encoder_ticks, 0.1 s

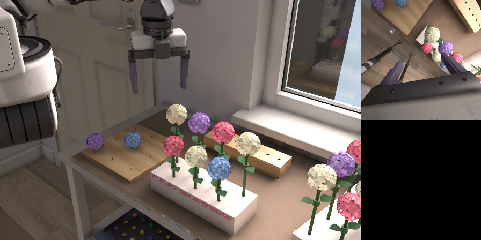R joints -80 105 66 132 63 97 57, 554 59 1066, 0 1 -100, 92 -39 0, 100. Torso joints 644. Base. Camera 120 -595 1408, 53 70 -48, 80 -60 0
1132,3244,2804,3545,2768,3152,2702,100,644,0,0,2048

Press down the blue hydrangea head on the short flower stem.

1122,3247,2783,3565,2746,3155,2686,100,644,0,0,2048
